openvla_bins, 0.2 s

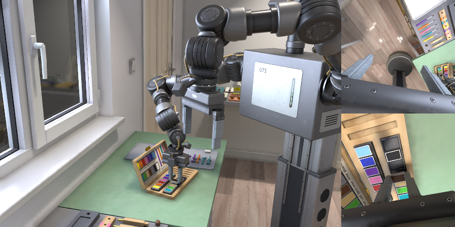R 20 288 1485, -2 96 29, 89 14 -43, 30. L 76 57 848, -2 96 29, -53 -25 81, 110. Base. Camera 756, 2 -96 -29

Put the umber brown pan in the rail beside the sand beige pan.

129 131 128 128 128 128 63 128 128 128 128 128 128 255 128 128 128
